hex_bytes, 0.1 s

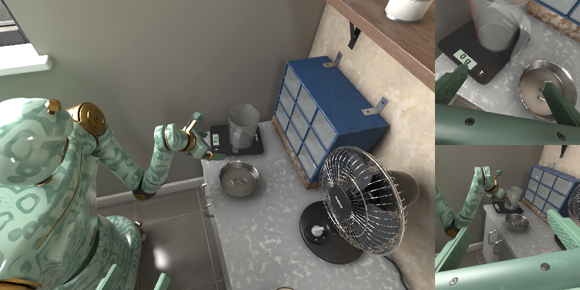R -148 508 88, 30 17 94, 89 -41 -21, 110. L -17 695 540, 61 68 40, 55 0 -84, 110. Camera 1474, 0 79 62, 100 0 0

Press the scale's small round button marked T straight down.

done
